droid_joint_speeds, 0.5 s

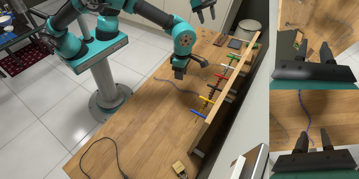R joints -28 60 73 -30 55 31, 735 63 926, 14 -6 -99, 25 -96 9, 36. L joints -7 24 103 -49 32 -26, 697 281 1097, 50 5 -86, -78 -40 -48, 36. Camera 988 -419 1472, -50 39 -78, 69 72 -9

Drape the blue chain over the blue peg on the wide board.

[0.04, 0.16, -0.07, 0.25, 0.00, 0.42, 0.62, 0.00, 0.00, 0.00, 0.00, 0.00, 0.00, 0.61]
